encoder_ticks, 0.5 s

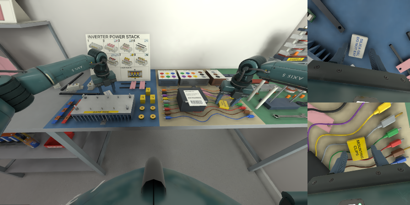R joints 107 60 -112 91 -87 77 -135, 511 -371 823, 12 -3 -99, -27 -96 0, 63. L joints 90 34 -89 64 -98 89 -113, 608 270 820, 10 10 -99, 60 -80 -2, 57. Torso joints 248. Base. Head 0 42. Camera 113 0 1183, 74 0 -67, 0 -100 0
3265,2734,770,3083,1058,2927,511,63,3068,2430,1037,2776,928,3059,766,57,248,0,0,2048,2047,2526

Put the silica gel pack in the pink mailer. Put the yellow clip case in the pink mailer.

3261,2734,768,3084,1055,2921,512,40,3071,2431,1022,2778,936,3047,769,34,249,0,0,2048,2048,2526
